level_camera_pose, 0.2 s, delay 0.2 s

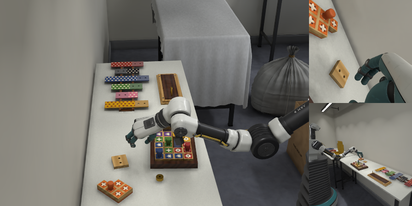R -60 928 1255, -21 87 45, -95 -8 -28, 36, tips 15 21 124, 24 72 125, 6 72 126, -10 41 66, -22 39 59. Base. Camera 1034, 0 52 86, 100 1 0
R485732564479587545405492472036t500500500i500500500m500500500r500500500l500500500 B500500500

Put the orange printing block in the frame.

R485732564479587545404492472036t500499500m500501500r500500499l501500500 B535497581
